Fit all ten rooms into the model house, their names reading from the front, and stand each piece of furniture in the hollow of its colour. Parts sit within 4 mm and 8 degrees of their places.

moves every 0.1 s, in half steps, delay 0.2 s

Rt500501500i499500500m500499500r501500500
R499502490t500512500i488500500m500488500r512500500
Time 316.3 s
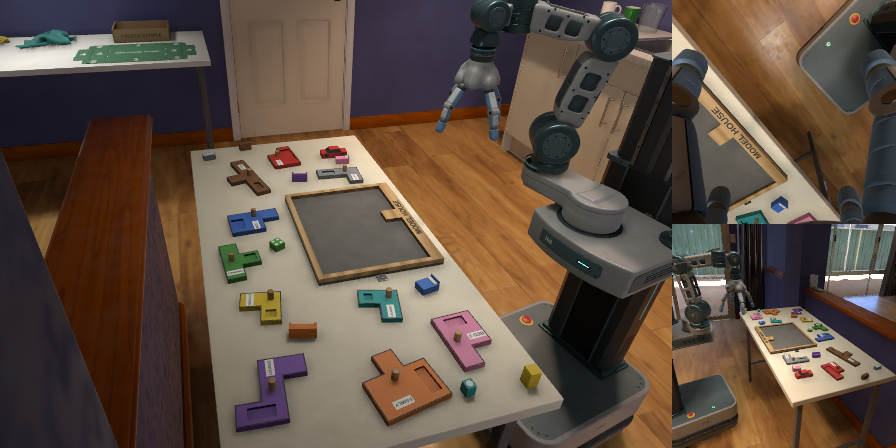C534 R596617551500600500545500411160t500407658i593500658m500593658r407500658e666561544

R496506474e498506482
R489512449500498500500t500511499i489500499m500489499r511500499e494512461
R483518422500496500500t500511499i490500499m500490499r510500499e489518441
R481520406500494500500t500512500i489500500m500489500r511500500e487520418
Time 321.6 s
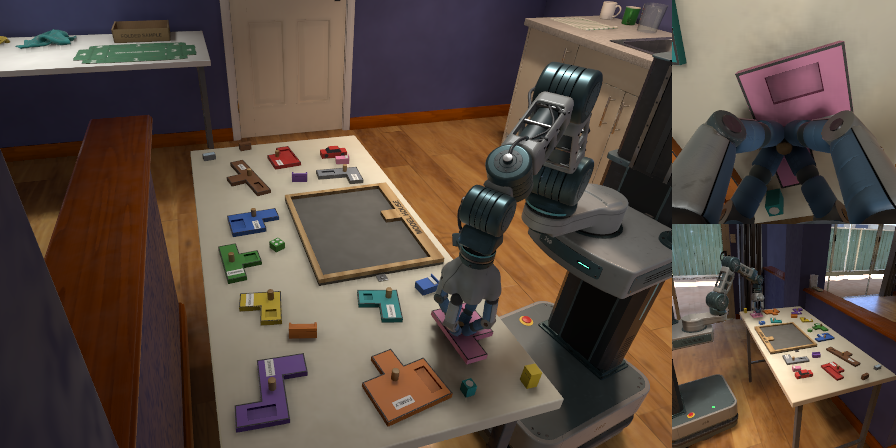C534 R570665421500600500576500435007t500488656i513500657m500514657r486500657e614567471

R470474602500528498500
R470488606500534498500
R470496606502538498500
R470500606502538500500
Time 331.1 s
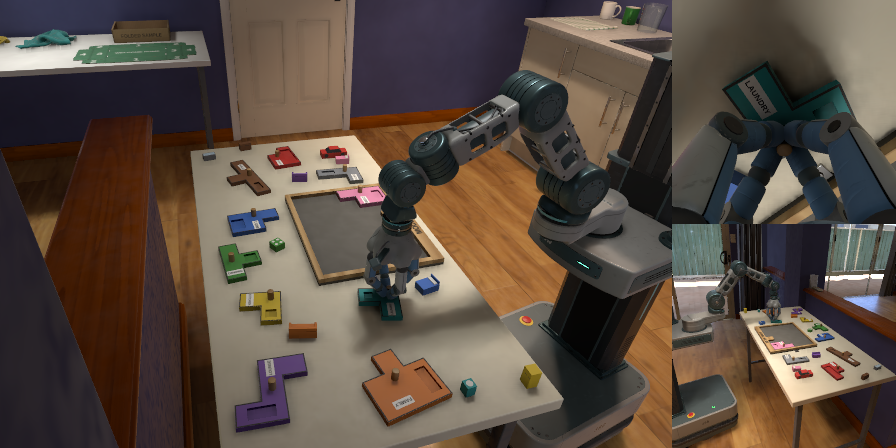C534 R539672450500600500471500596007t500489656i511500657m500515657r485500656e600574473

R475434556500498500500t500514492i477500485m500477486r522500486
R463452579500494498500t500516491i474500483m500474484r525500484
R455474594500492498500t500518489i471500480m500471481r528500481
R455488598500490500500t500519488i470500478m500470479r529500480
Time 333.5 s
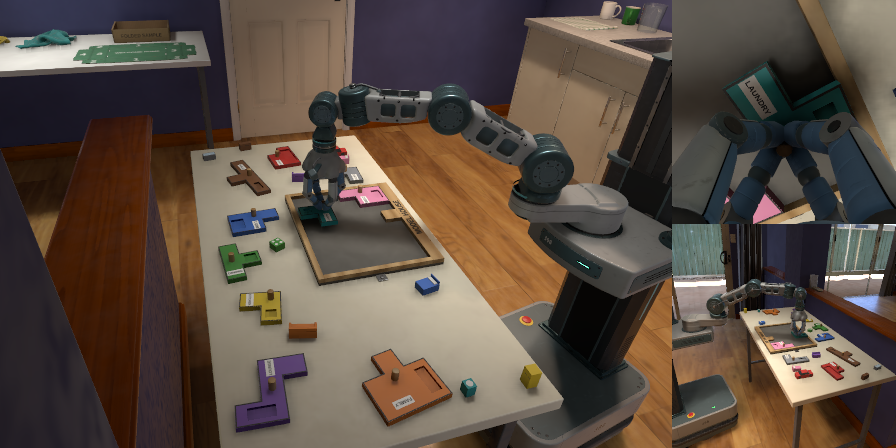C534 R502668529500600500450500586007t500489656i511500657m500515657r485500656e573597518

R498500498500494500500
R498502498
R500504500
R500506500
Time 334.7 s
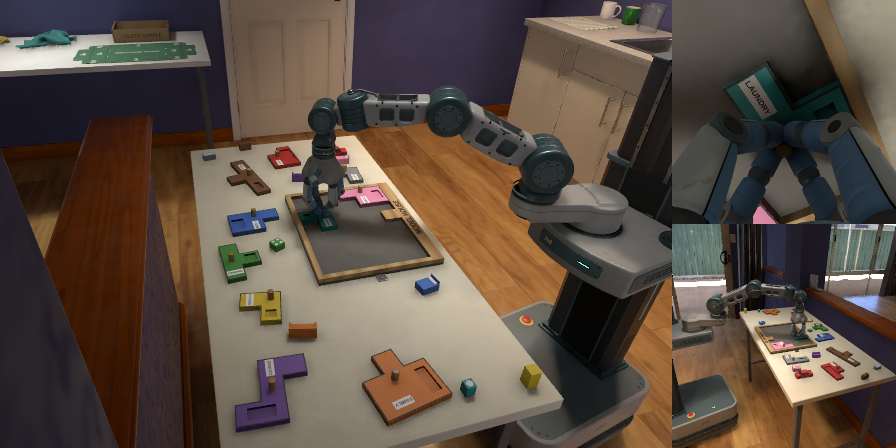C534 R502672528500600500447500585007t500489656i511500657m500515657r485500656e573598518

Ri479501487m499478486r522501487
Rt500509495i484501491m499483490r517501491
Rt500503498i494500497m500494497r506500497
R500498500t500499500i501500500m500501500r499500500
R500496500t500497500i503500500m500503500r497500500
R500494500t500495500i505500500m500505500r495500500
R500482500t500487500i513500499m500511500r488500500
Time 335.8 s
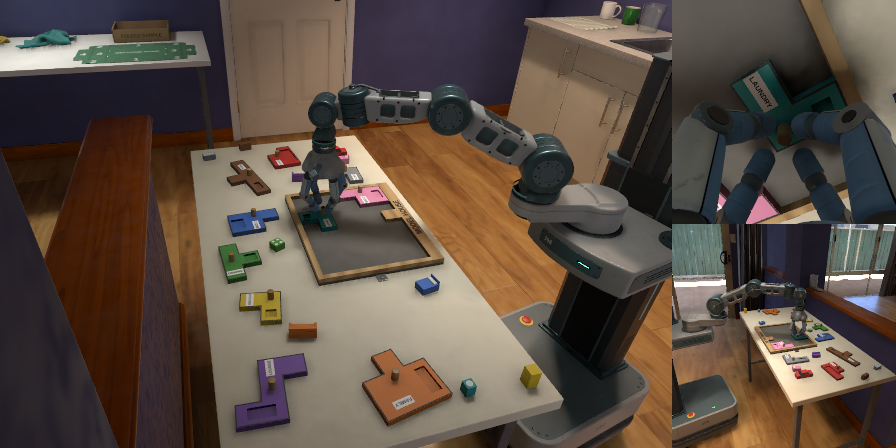C534 R502665529500600500448500585031t500476657i524500657m500526657r474500657e574595518

R577448517500542500500
R590470520500546500500
R587486520500544498500
R567496514500532498500
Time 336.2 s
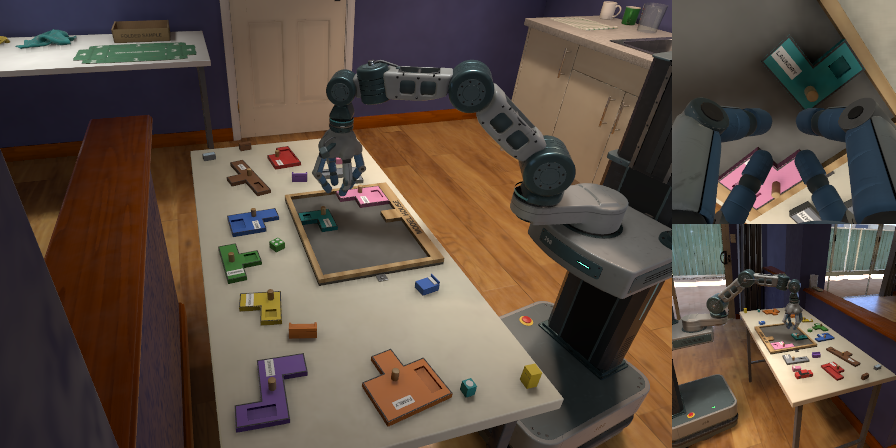C534 R517654532499600500473500596036t500472657i528500657m500528657r472500657e587579516

R545500508500518498500
R522500504
hold
hold
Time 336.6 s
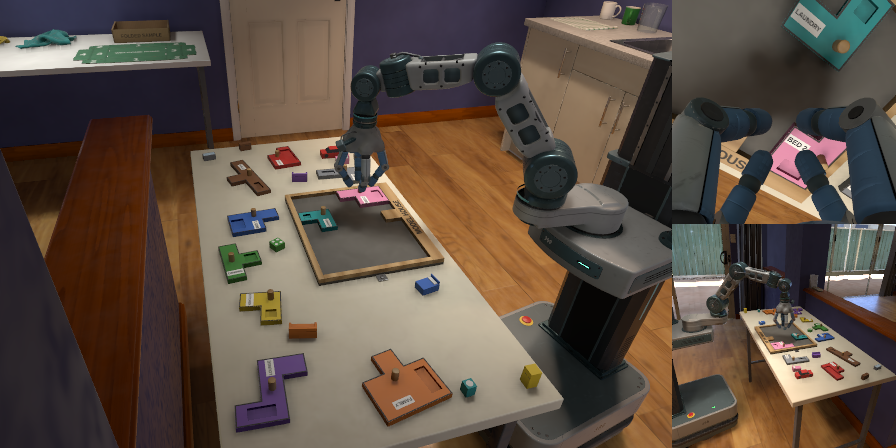C534 R527653534499600500488500599036t500472657i528500657m500528657r472500657e595572515

hold
hold
R500492500e498492500
R500478500e500476500
R500462500e500462500
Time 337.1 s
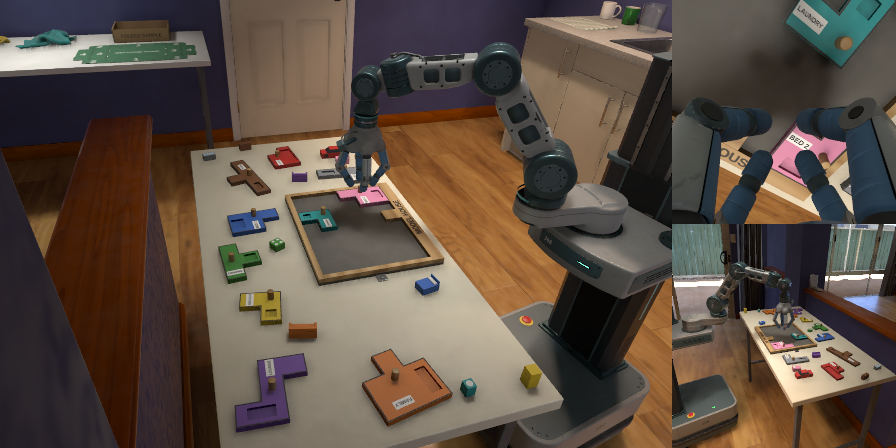C534 R527653534500600500488500599036t500472657i528500657m500528657r472500657e595572515

R500450500e500456500
R500444500e502454500
R500452500e500456500
R500458500e500458500
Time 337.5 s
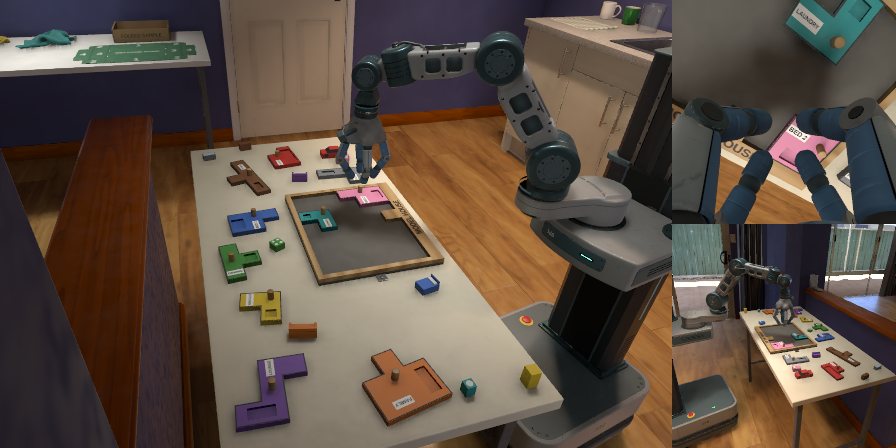C534 R527646534500600500488500599036t500472657i528500657m500528657r472500657e595566515

R500462500e500460500
R500460500e500460500
R500458500e500460500
R500460500e500460500
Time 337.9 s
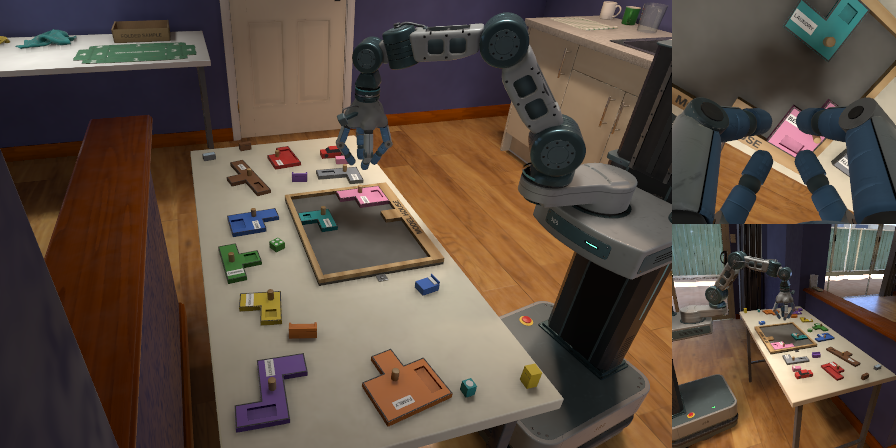C534 R527636534500600500488500599036t500472657i528500657m500528657r472500657e595557515

R500470500e498462500
R502484500e498472500
R500496500
hold
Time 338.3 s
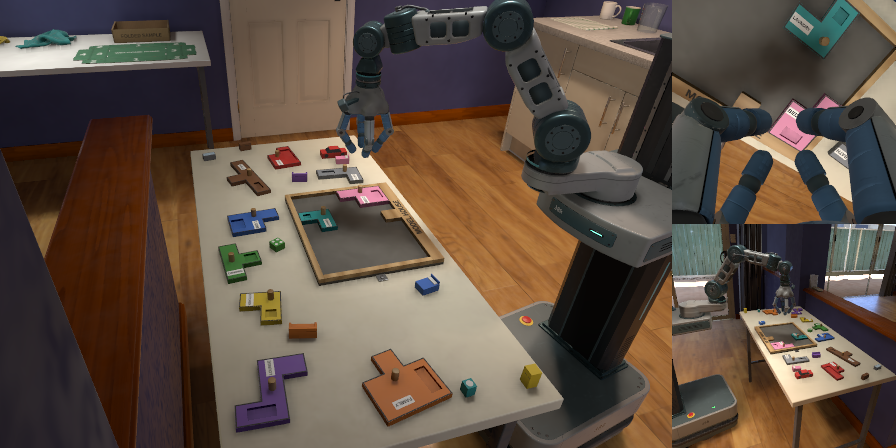C534 R527628534500600500488500599036t500472657i528500657m500528657r472500657e595547514

hold
hold
hold
B505500495
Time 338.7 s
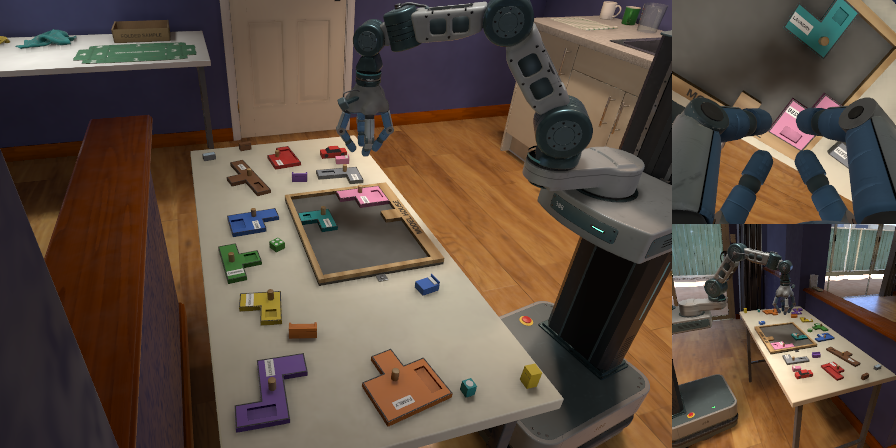C534 R527628534500600500488500599036t500472657i528500657m500528657r472500657e595547515

B516500483
B529499469
R496504502 B541498456
B550498447
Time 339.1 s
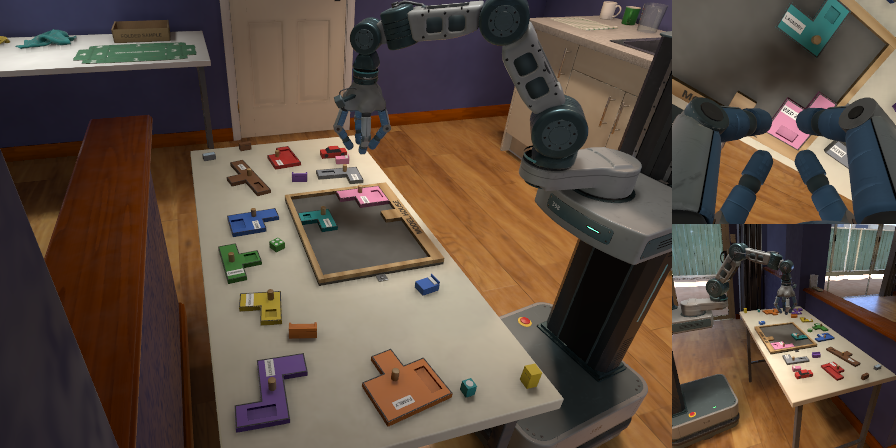C534 R522628539500600500493500600036t500472657i528500657m500528657r472500657e589547516

R500500502 B556497442
B560496437
R500500502500502500500 B562496436
B560497440
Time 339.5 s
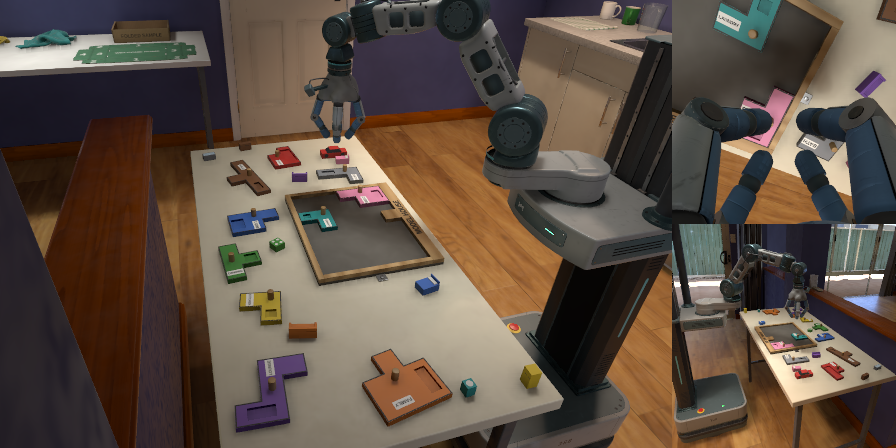C534 R506628560500600500511500599036t500472657i528500657m500528657r472500657e568547525

B555497445
B547498451
B537498462
B525499475
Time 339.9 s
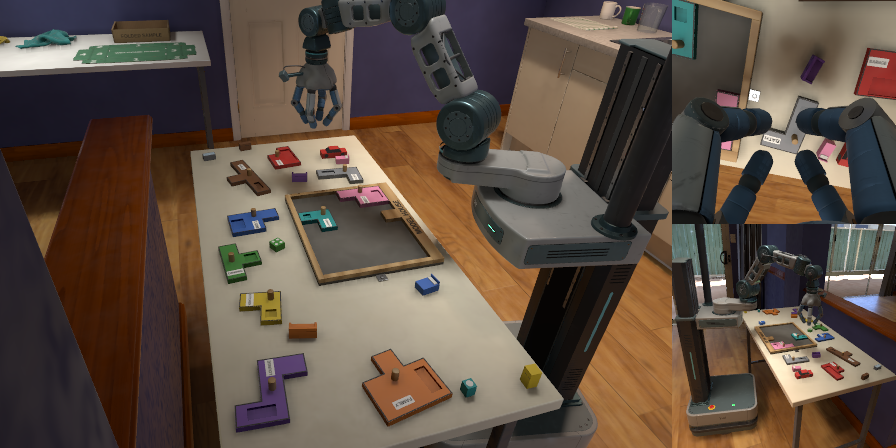C534 R493628582500600500529500596036t500472657i528500657m500528657r472500657e548547537

B512499489
R500498496 B503499502
B500499512
R500500498500498500500 B501500521
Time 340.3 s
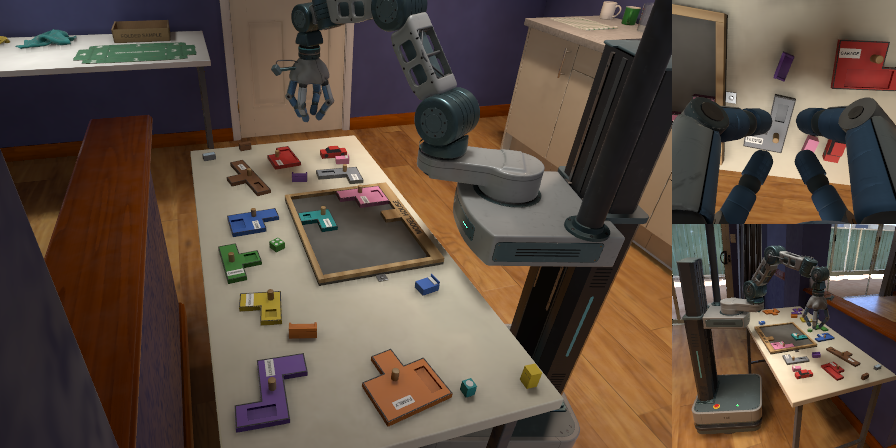C534 R490628588500600500533500594036t500472657i528500657m500528657r472500657e542547540

R498500498 B502500531
B503500541
B504500550
R498500498 B504500557
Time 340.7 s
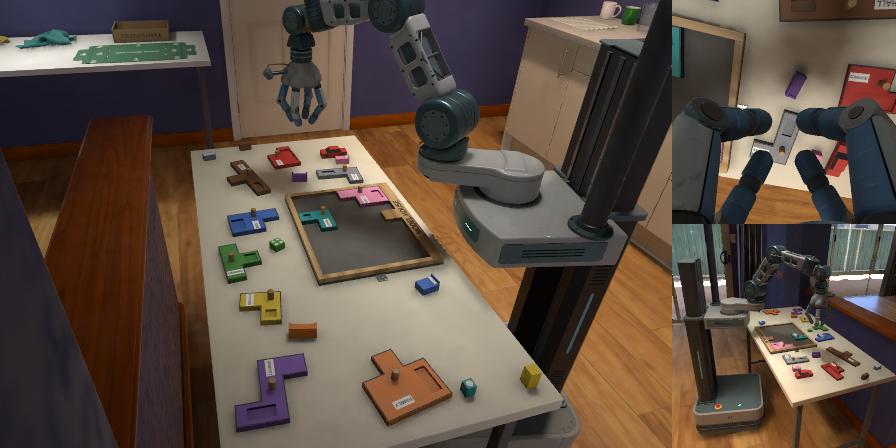C534 R484628577500600500525500597036t500472657i528500657m500528657r472500657e540547535

B505500564
B506500570
R500500498 B506500574
B506500578
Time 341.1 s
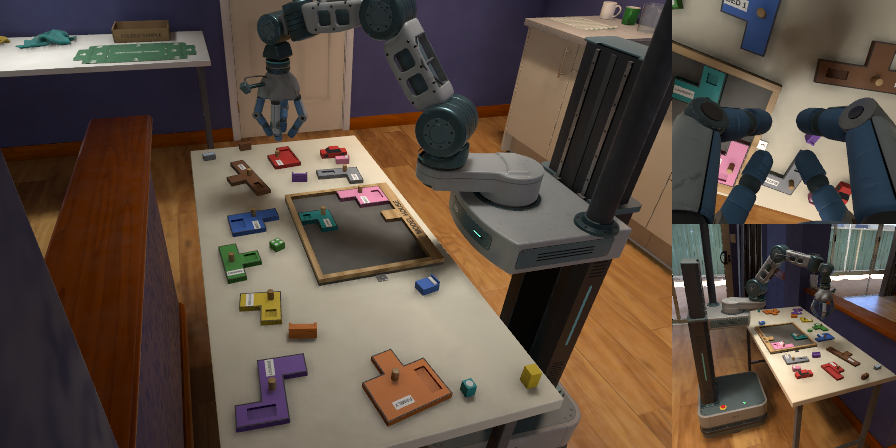C534 R469628545500600500505500600036t500472657i528500657m500528657r472500657e533547515

B506500580
B506500580
B506500579
B506500577
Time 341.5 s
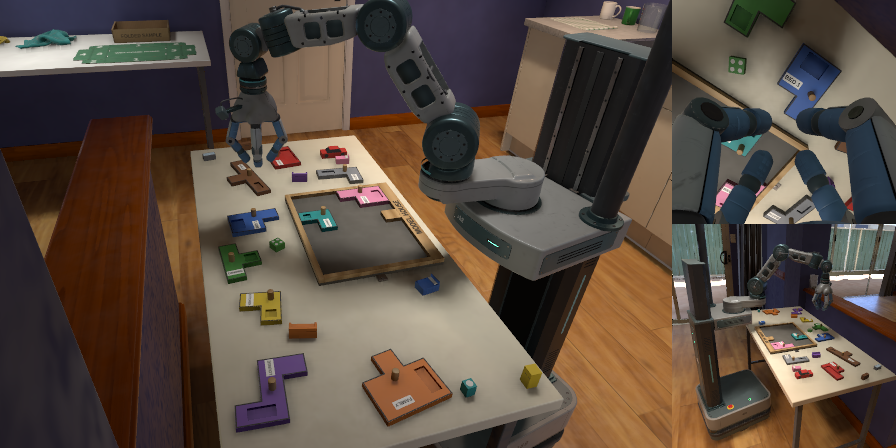C534 R461628506500600500481500598036t500472657i528500657m500528657r472500657e530547492

B506500574
B506500570
B505500564
B505500556
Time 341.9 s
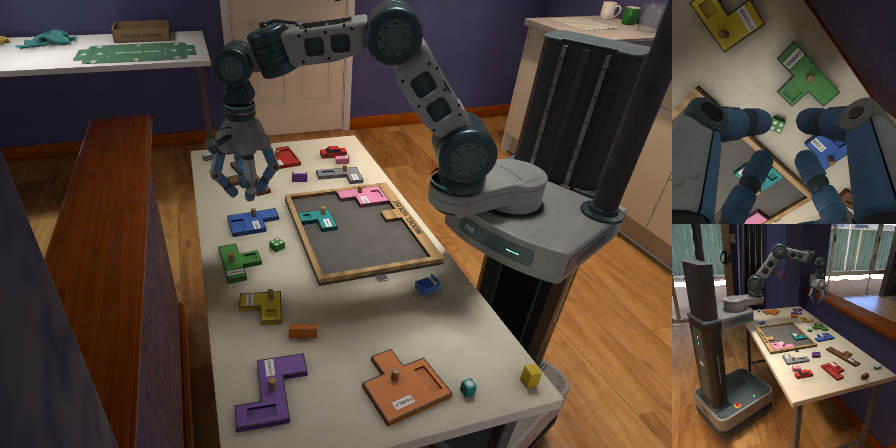C534 R462628473500600500462500592036t500472657i528500657m500528657r472500657e532547475

B504500547
R500500502 B503500538
B502500529
R500498504 B502500519
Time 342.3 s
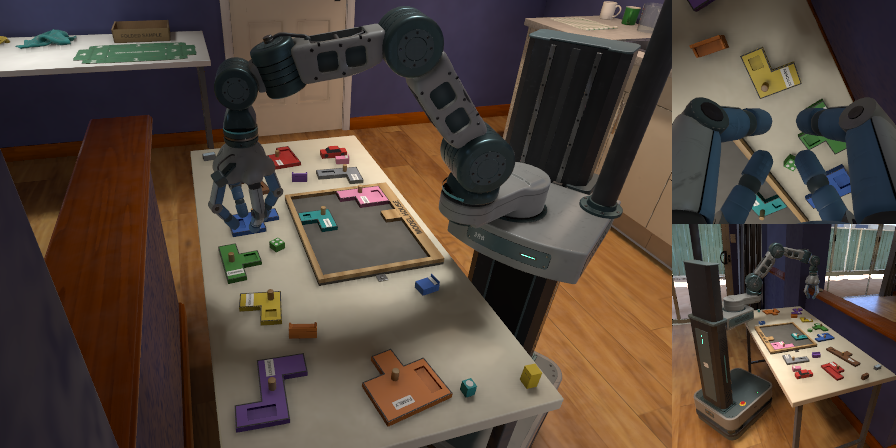C534 R468628444500600500446500584036t500472657i528500657m500528657r472500657e537547456

B501500509
R498500502
hold
hold
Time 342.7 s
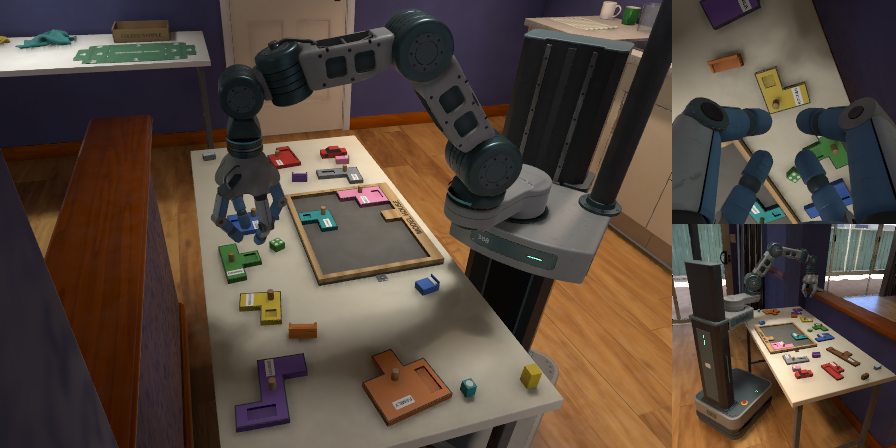C534 R470628438500600500443500582036t500472657i528500657m500528657r472500657e539547453

R500500500
hold
hold
hold
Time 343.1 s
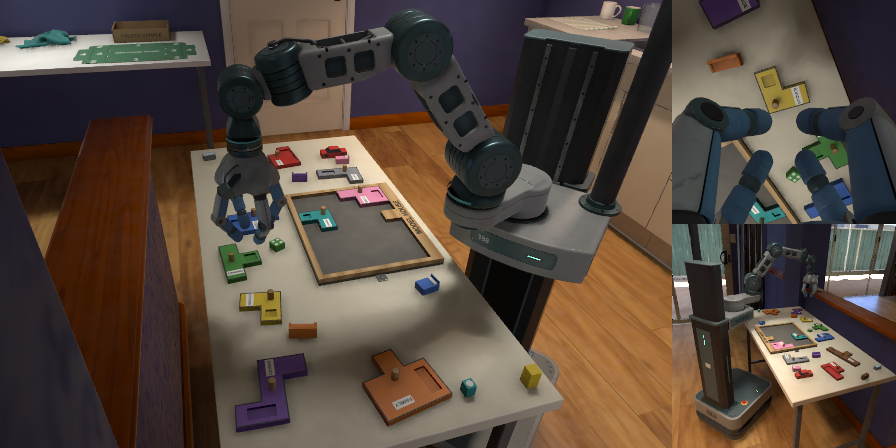C534 R469628439500600500443500582036t500472657i528500657m500528657r472500657e539547453

R504514504500502500500
R509532511500504500500
R514556519500510500500
R516576522500516500500
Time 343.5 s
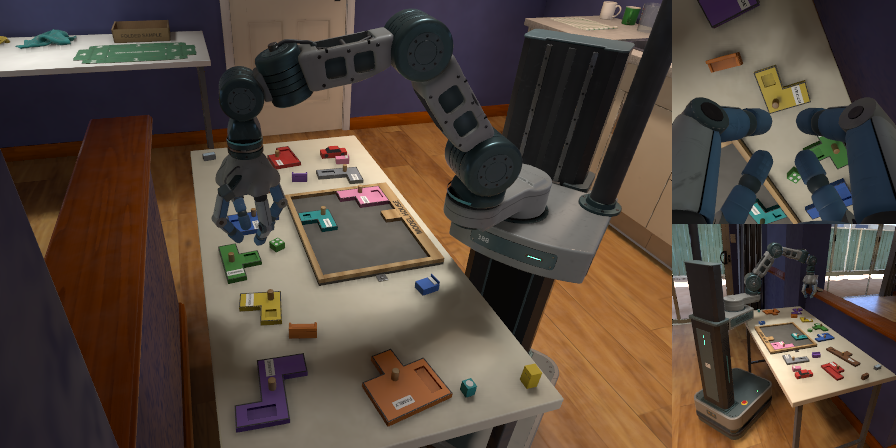C534 R470631440500600500444500583036t500472657i528500657m500528657r472500657e539547453

R518592524500520500500
R518598524500520500500
R514596519500518500500
R509588513500516502500
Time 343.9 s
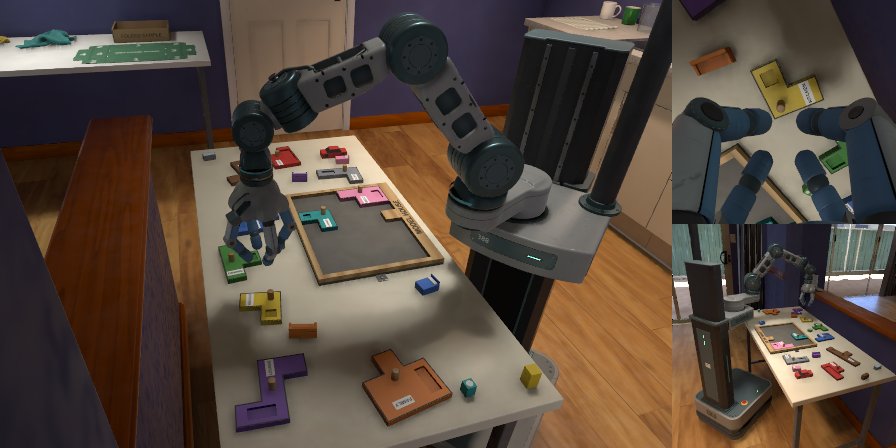C534 R474649445500600500456500590036t500472657i528500657m500528657r472500657e536549454

R505568507500510502500
R504546502
R500522500
hold
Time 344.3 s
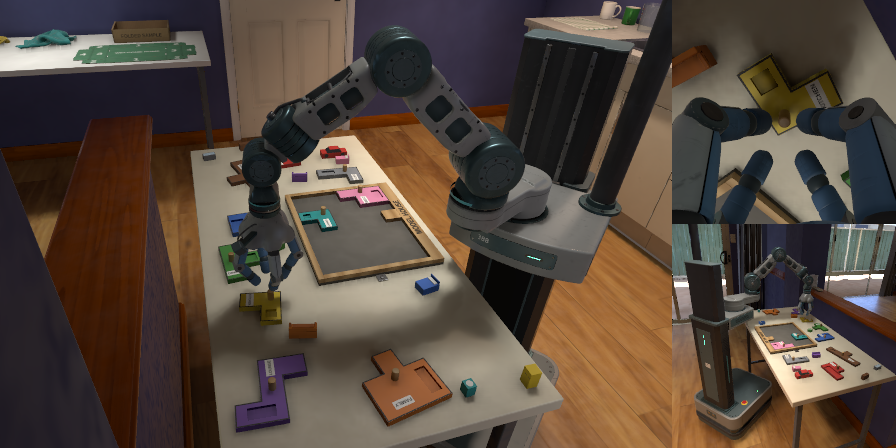C534 R475664447500600500463500593036t500472657i528500657m500528657r472500657e531554454

hold
hold
R500508502
R500518502t500504500i495500500m500496500r504500500
R500528500
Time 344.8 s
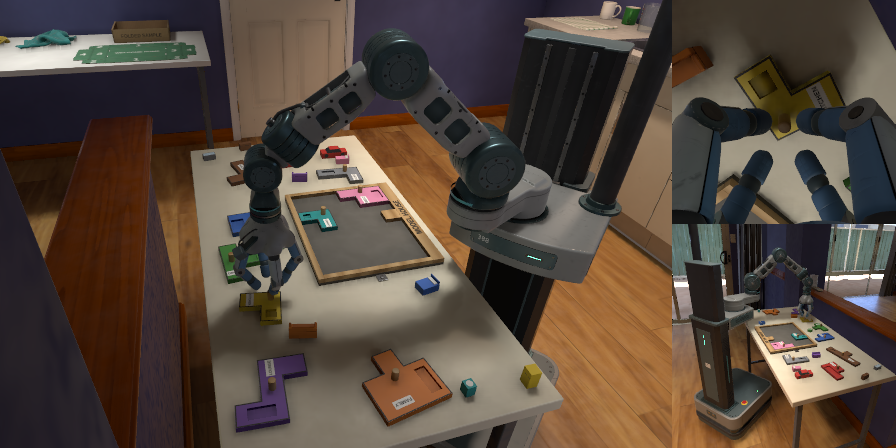C534 R475665447500600500463500593036t500472657i528500657m500528657r472500657e531555453

R500532500m500496500r504500500
R498530500t500504500i495500500m500496500r504500500
R500522500i495500500m500496500r504500500
R500512500t500504500i495500500m500496500r504500500
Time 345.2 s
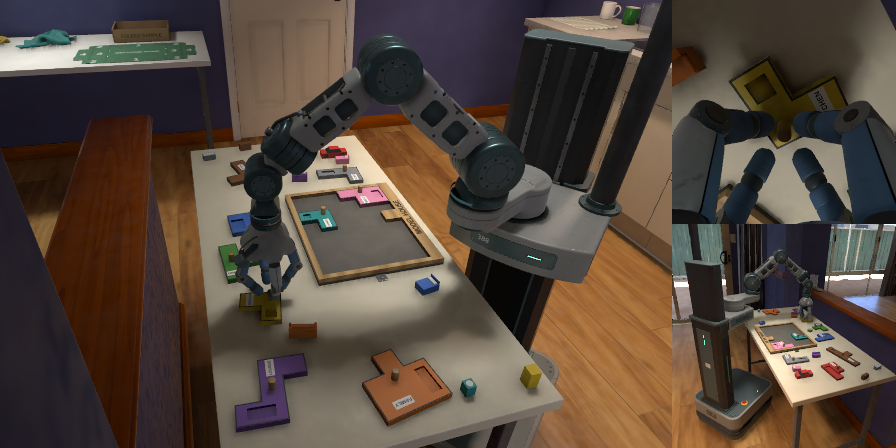C534 R475671447500600500463500593029t500476657i524500657m500524657r475500657e529557453

Rt500504500i495500500m500496500r504500500
Rt500504500i495500500m500496500r504500500
R500500500t500504500i495500500m500496500r504500500
Rt500504500i495500500m500496500r504500500
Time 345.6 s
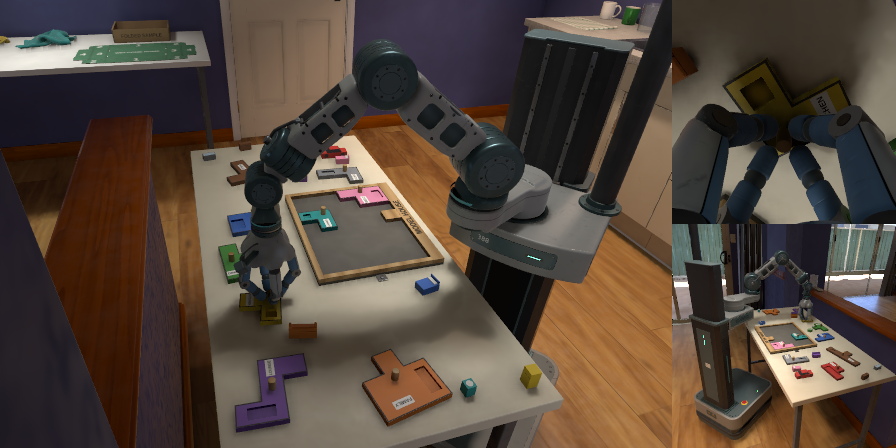C534 R475674447500600500463500593019t500481657i518500657m500519657r480500657e527559453

Rt500504500i495500500m500496500r504500500
Rt500502500i499500500m500496500r499500500
Rt500501500i498500499m500499500r501500500
R500498500t500508495i486500492m500488493r514500493
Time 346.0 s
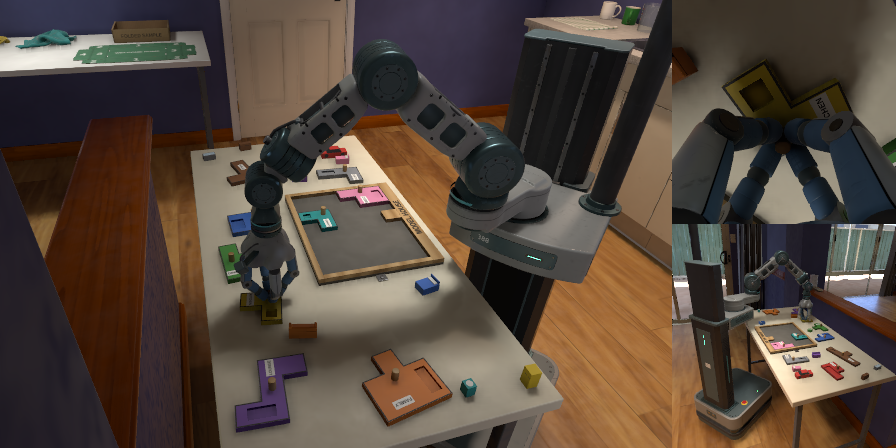C534 R475674447500600500463500593012t500485657i514500658m500516657r483500658e527559453

R500484500t500516491i475500484m500477485r526500485
R502466502t500518489i472500481m500473482r528500482
R505442513
R510426525500496500500i472500482r528500482
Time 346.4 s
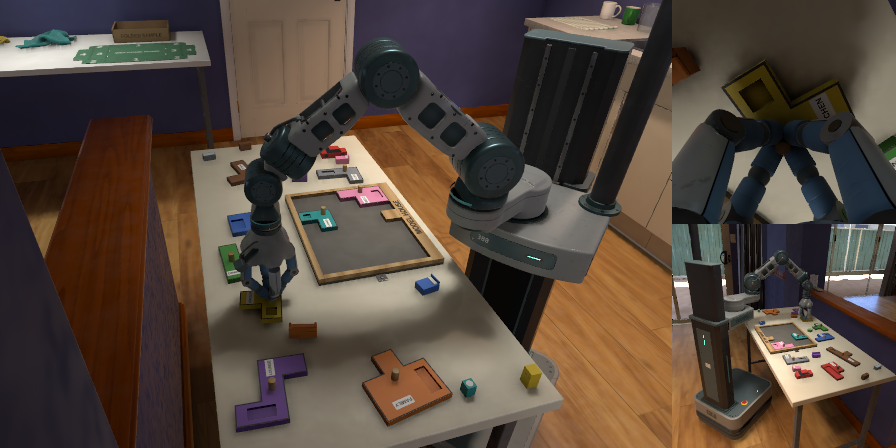C534 R475672447500600500463500593008t500487656i512500657m500513657r485500657e528558453

R515438538500472498500t500518489i471500480m500472481r529500480
R518460542500448498500t500519488i470500479m500471480r530500479
R516480542500436498500
R515488538500432500500
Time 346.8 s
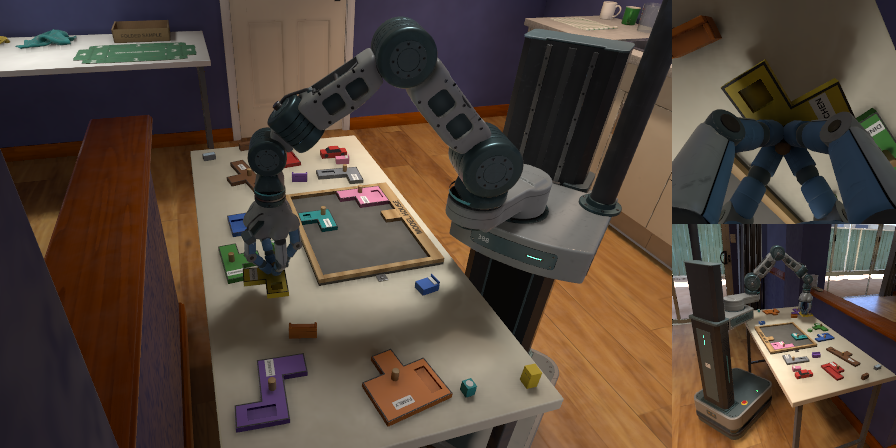C534 R478658454500600500446500584007t500487656i512500657m500513656r485500657e535549458

R515492536500430500500
R515494534502432500500
R515496536502432500500
R513496535500432500500
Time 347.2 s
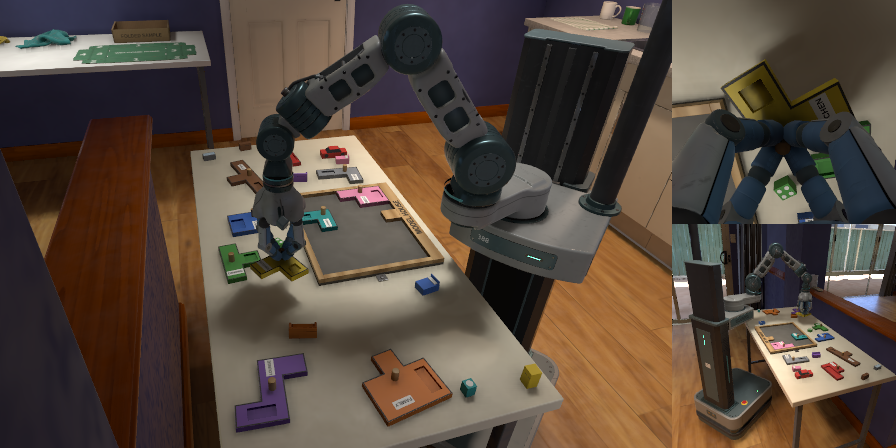C534 R481656462500600500412500548007t500487656i512500657m500513656r485500657e538546462

R513498537500432498500
R515500536500432498500
R515500536500432498500
R515498536500432500500
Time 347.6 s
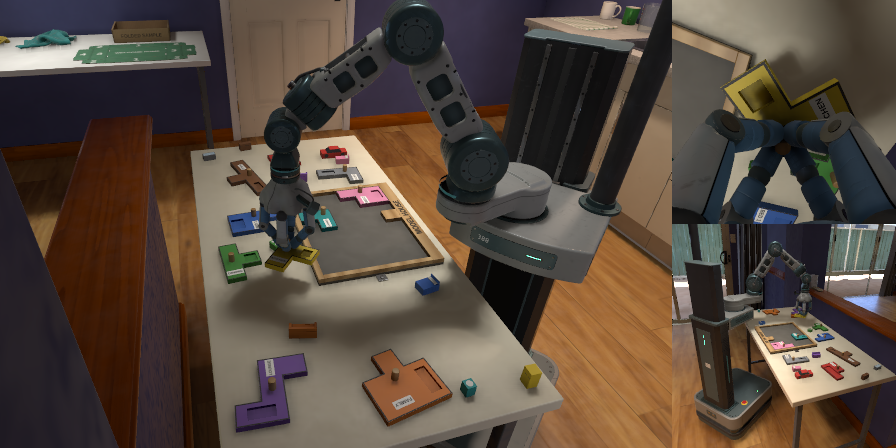C534 R483656468500600500400500506007t500487656i512500657m500513656r485500657e539544466

R515500536500432500500
R515500536500432500500
R515500536500432500500
R513500535500432500500
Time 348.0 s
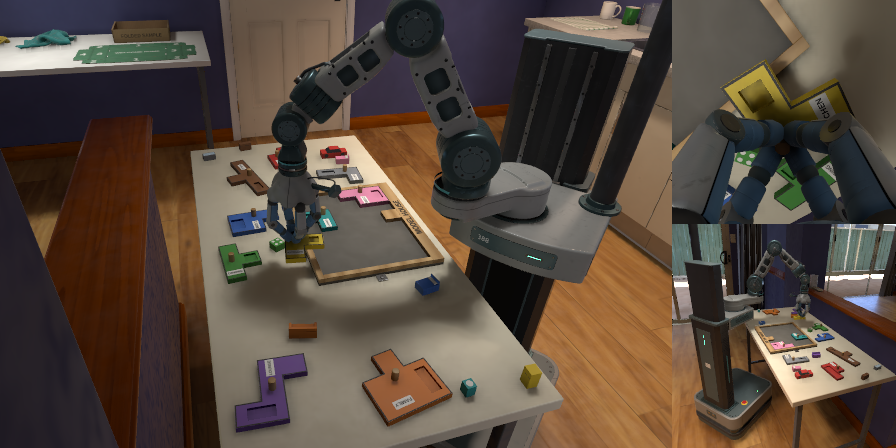C534 R487656476500600500410500457007t500487656i512500657m500513656r485500657e540542471

R515500536502432498500
R515500536502432498500
R515500536500432500500
R515500536500432500500
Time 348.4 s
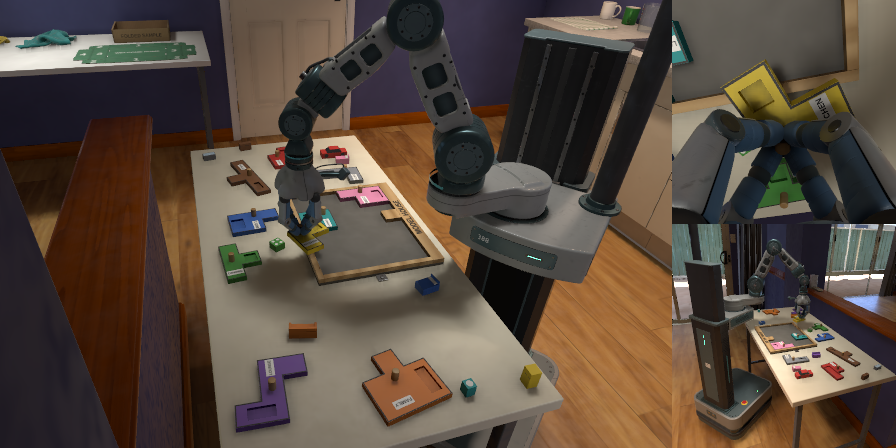C534 R490656484500600500441501419007t500487656i512500657m500513656r485500657e541541476

R513502535500432500500
R515504536500432500500
R515504536500432500500
R515506536500432500500
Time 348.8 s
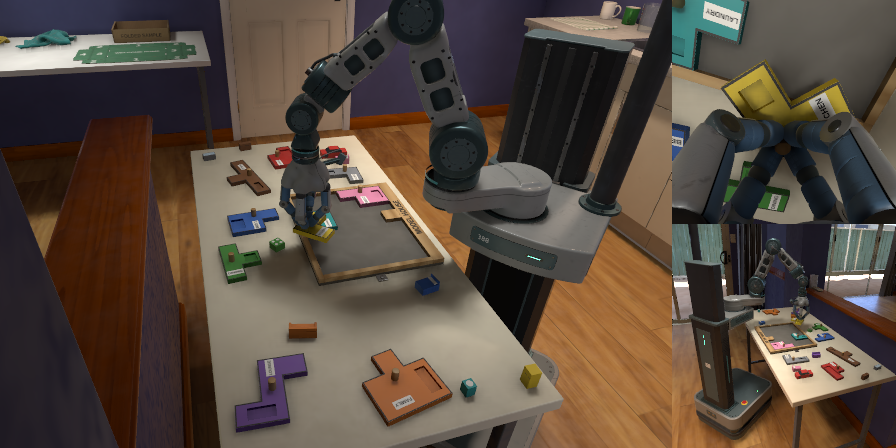C534 R493656492500600500494500400007t500487656i512500657m500513656r485500657e542539483

R515510536500432500500
R515516538500436500500
R515530538500454500500
R515544534500474500500
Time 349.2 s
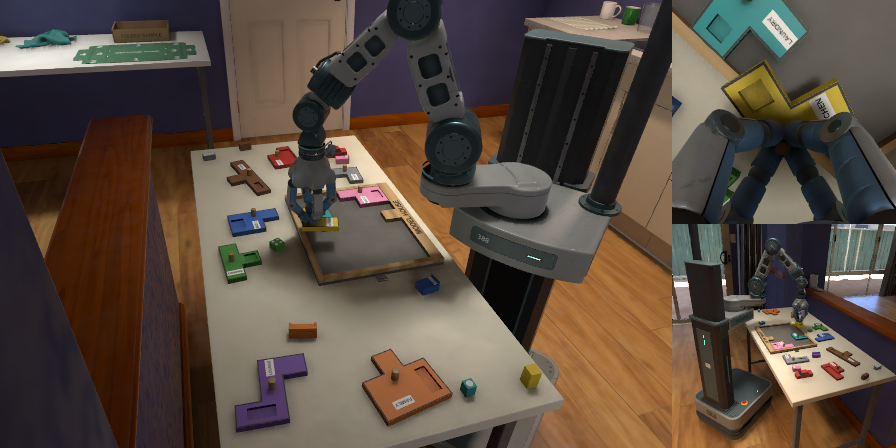C534 R496659500500600500542500409007t500487656i512500657m500513656r485500657e542539490

R508542521t500518489r531500479
R503532506
R502518500502500500500
hold
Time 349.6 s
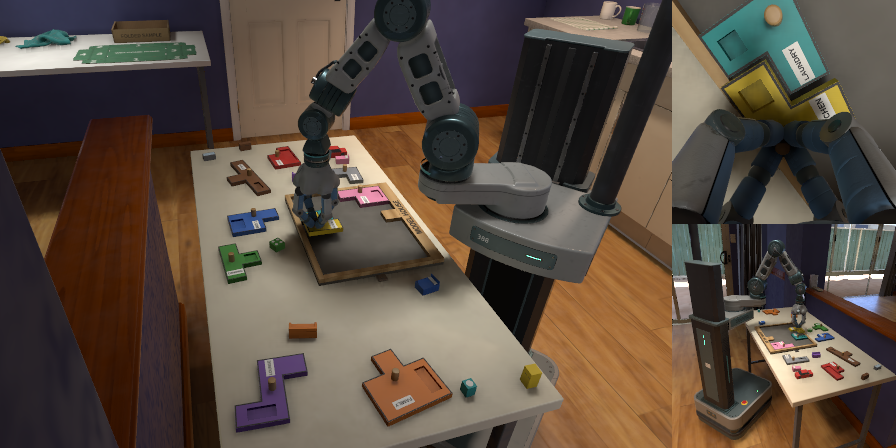C534 R498666505500600500552500415007t500487656i512500657m500513656r485500657e538541494

R500500500500500500500
hold
hold
R500506500
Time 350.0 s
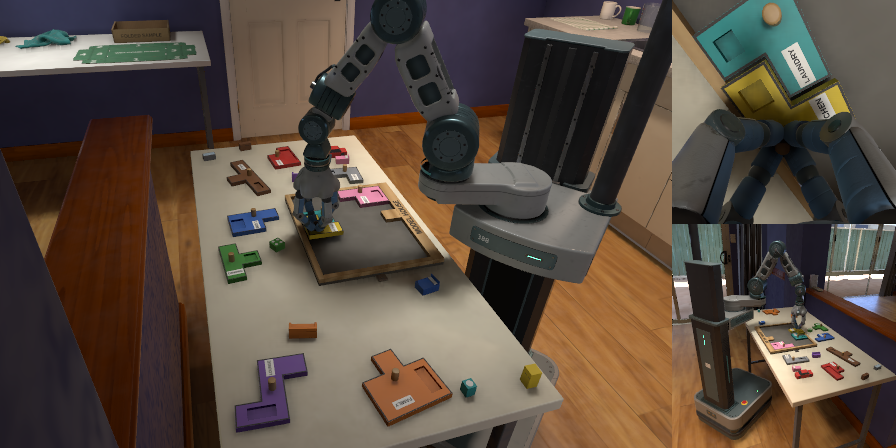C534 R498668504500600500552500415007t500487656i512500657m500513656r485500657e536542495

R500514500
R498518500
R498518500
R500512500
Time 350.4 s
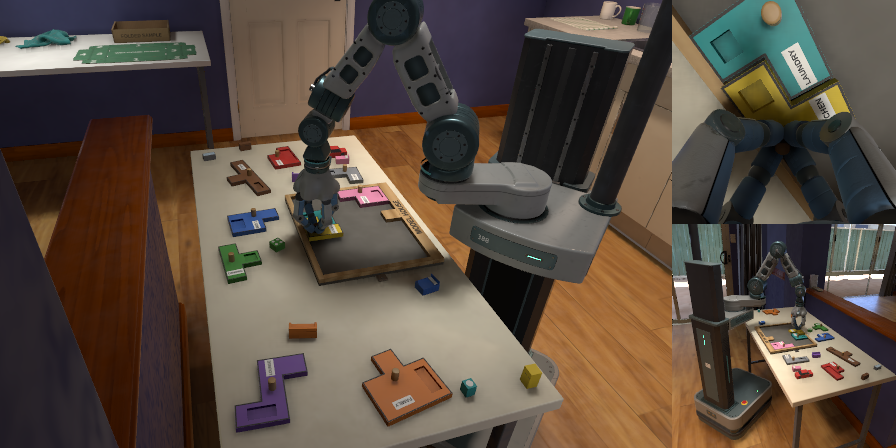C534 R498670505500600500552500415007t500487656i512500657m500513656r485500657e535543495

R500506500
hold
hold
Rt500514493i477500486m500477486r524500485
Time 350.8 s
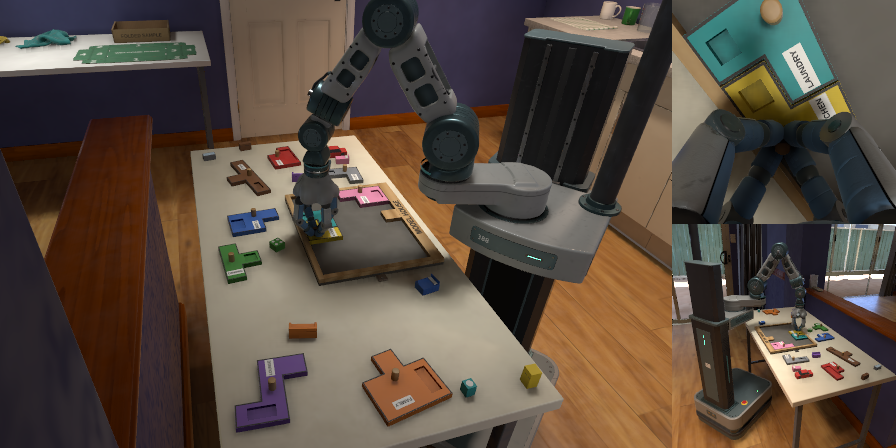C534 R498672504500600500552500415008t500487656i512500657m500513657r485500657e533544496

R500498500t500505498i492500496m500492496r509500496
Rt500499500i501500500m500501500r499500500
R500494500t500497500i503500500m500503500r497500500
R500482500t500495499i505500499m500505499r495500499
R502464498t500499500m500501500r499500500
R505442488t500493500i509500500m500507500r493500500
R511426473t500491501i511500501m500510501r491500501
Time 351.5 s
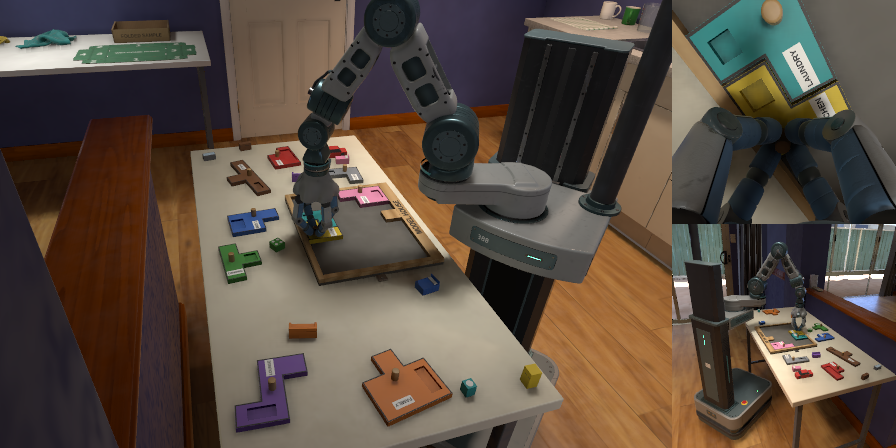C534 R497669505500600500552500415016t500482656i516500657m500517656r481500657e536542495

R519434444t500491501
R530452416
R535474401498502498500m500503500r498500500
R536490395t500499500i501500500
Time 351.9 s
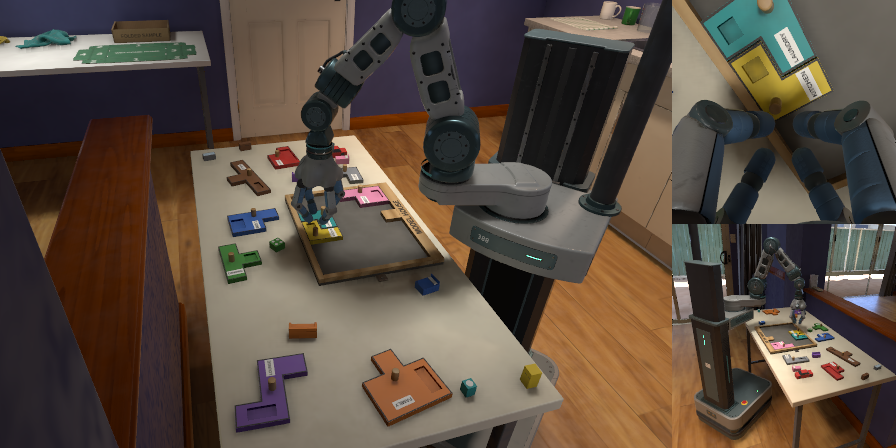C534 R500657499499600500552500415032t500474657i526500657m500525657r474500658e547537489

R536498395500502498500
R536500395500502500500
R538500397500502500500e532496441
R538500397500502500500
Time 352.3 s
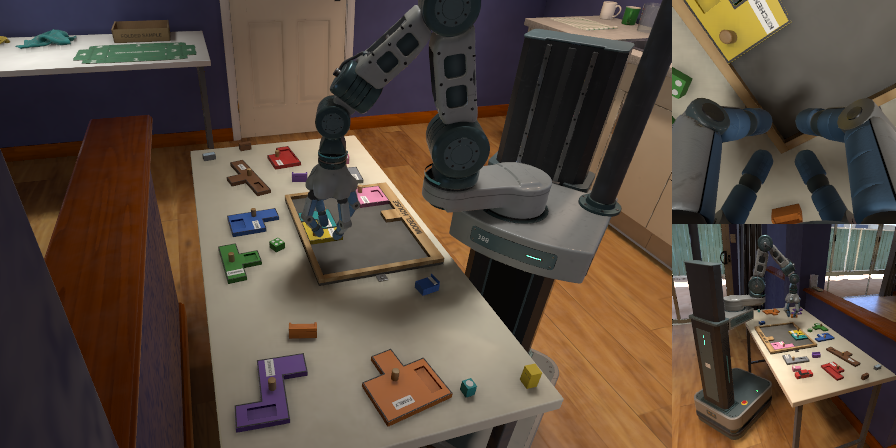C534 R509654474500600500551500414037t500472657i528500658m500528657r472500658e558535474

R536500395500502500500
R536500397498502500500
R538500397498502498500
R538500397500502498500
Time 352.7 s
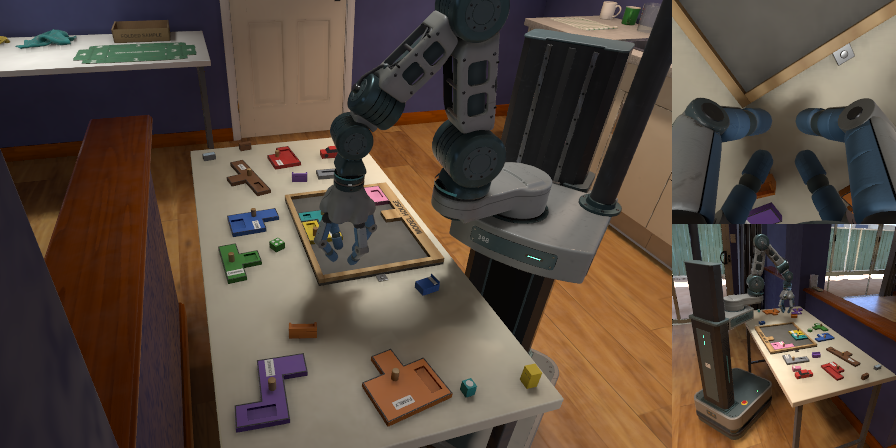C534 R516654452499600500549501413037t500472657i528500658m500528657r472500658e564534463

R536500397500502500500
R536500397
R536500397498504500500
R536502395
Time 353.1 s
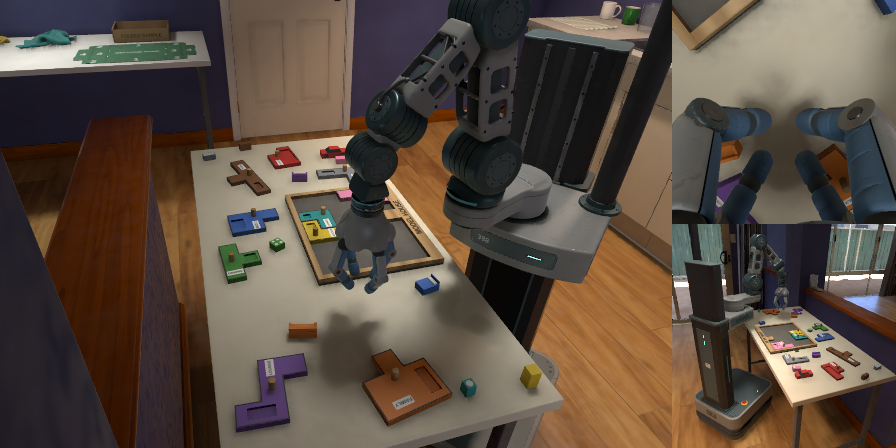C534 R524654433500600501548501412037t500472657i528500658m500528657r472500658e567535454

R536506397
R535514401500502500500
R532532413
R525546428
